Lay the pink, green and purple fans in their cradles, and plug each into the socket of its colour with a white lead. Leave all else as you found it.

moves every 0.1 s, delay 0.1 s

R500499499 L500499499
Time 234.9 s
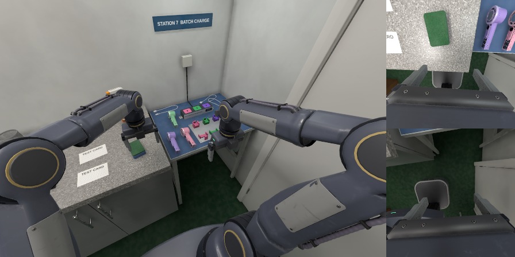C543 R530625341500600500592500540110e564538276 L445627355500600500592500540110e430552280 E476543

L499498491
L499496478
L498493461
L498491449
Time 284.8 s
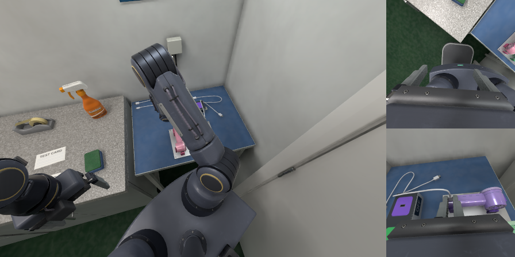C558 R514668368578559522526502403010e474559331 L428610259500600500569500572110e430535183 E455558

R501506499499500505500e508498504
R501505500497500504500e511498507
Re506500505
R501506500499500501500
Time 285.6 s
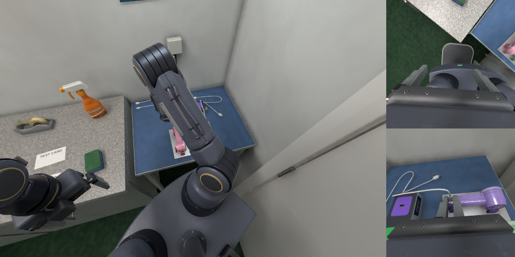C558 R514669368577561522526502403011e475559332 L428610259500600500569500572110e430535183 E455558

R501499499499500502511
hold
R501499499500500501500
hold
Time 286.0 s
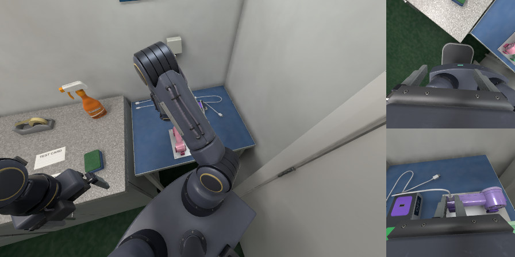C558 R514669367576562521526502403021e476558332 L427610259500600500569500572110e429535183 E455558

hold
hold
R493489497
R485477496500500501478
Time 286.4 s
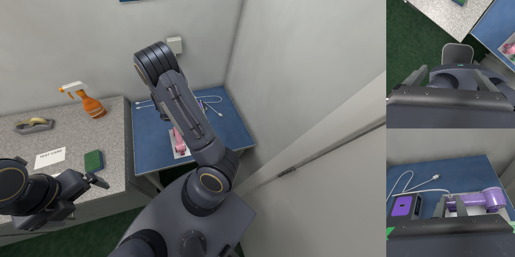C558 R514668367576562521526502403022e476558332 L428610259500600500569500572110e430535183 E455558

R482463500499500506500
R484457507496500512500
R489466525493500520500
R495485541492500527500
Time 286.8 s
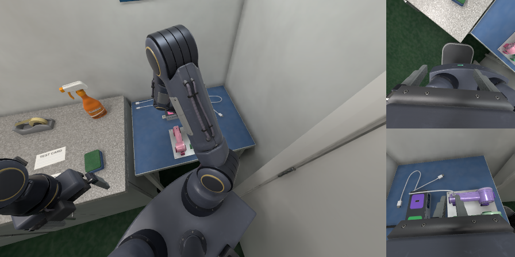C558 R506652371564574518526501403006e493543325 L428610259500600500569500572110e430535183 E455558

R497504551491500532500
R497517551491500534500
R496524549491500534500
R496526550491500535500
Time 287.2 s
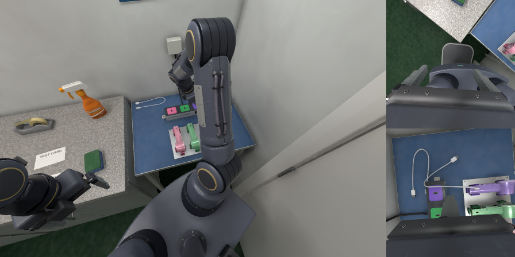C558 R505656389530595508525500403000e508544332 L427610259500600500569500572110e429535183 E455558

R497527549492499532500
R497525545494499528500
R497521535496500521500
R498516524497500513500
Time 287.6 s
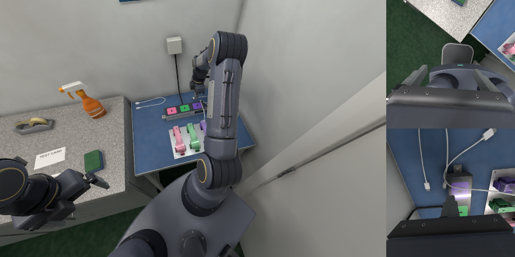C558 R503666408488599497526500403000e522558348 L427610259500600500569500572110e429535182 E455558

R498509512498500507500
hold
R499500499
hold
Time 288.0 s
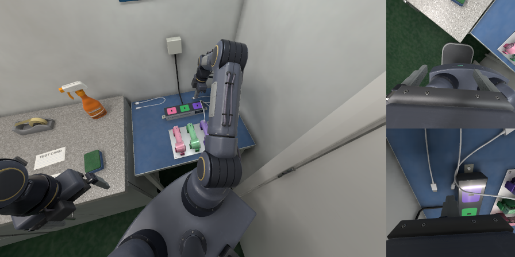C558 R502669413479598494526500403000e526566354 L427610259500600500569500572110e429535182 E455558

R500501499501500499500
R499508497501500496500
R498516495502500493500
R498523495502500493500e490508505
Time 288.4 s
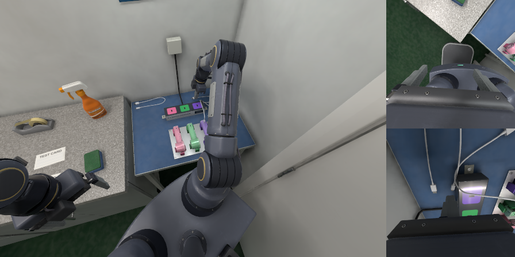C558 R502673413484599496526500403000e523567354 L427610259500600500569500572110e429535182 E455558

R500525497502500494500
R500523497501500496500
R500516498
R501508499
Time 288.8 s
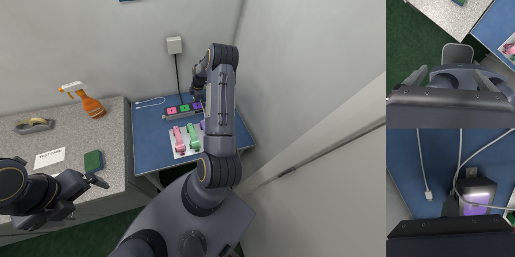C558 R502682412490599497526500403000e521571357 L428610259500600500569500572110e429535182 E455558

hold
R500501499
hold
R500501500
R499501503
